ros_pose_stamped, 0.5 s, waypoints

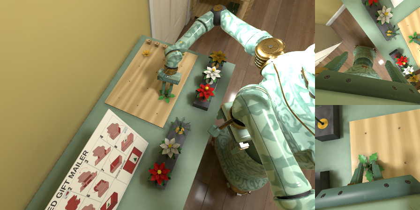R 519 -333 783, 27 42 -87, 84 -54 0, 25. L 412 28 1071, 0 0 -100, 0 -100 0, 110. Base. Camera 658 184 1696, -7 -45 -89, -97 24 -4
right_pose: {position: {x: 0.5194, y: -0.3330, z: 0.7832}, orientation: {x: -0.850, y: -0.461, z: -0.224, w: 0.123}}
right_gripper: {position: 0.0247}
left_pose: {position: {x: 0.4116, y: 0.0282, z: 1.0710}, orientation: {x: 1.000, y: 0.001, z: -0.001, w: 0.000}}
left_gripper: {position: 0.1100}
base: {forward: 0.0000, left: 0.0000, turn_left: 0.000}

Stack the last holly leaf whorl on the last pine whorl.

right_pose: {position: {x: 0.5206, y: -0.3310, z: 0.7695}, orientation: {x: -0.850, y: -0.461, z: -0.225, w: 0.122}}
left_pose: {position: {x: 0.4112, y: 0.0282, z: 1.0712}, orientation: {x: 1.000, y: 0.001, z: 0.000, w: 0.000}}
base: {forward: 0.0000, left: 0.0001, turn_left: 0.000}
